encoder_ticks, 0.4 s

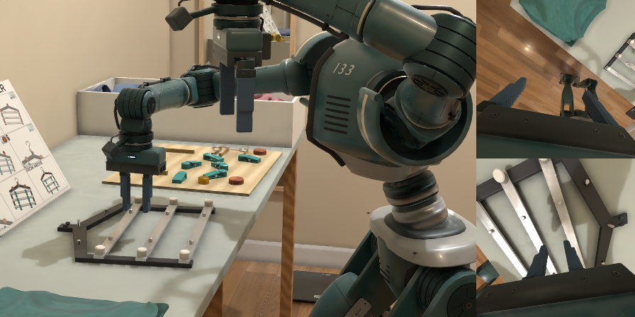R joints 77 37 -81 98 79 -93 -5, 474 -150 67, 1 -1 -100, 90 -43 1, 32. L joints 145 63 -115 103 -61 109 -140, 371 330 346, 0 0 -100, 0 -100 0, 110. Torso joints 346. Base. Camera 586 1377 556, -20 -95 -25, -98 20 2
2923,2466,1129,3159,2949,994,1996,32,3703,2765,743,3225,1359,3292,456,110,346,0,0,2048

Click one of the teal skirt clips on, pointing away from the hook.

2874,2688,1163,3331,2961,1004,2148,32,3703,2765,743,3225,1359,3292,457,110,346,0,0,2048
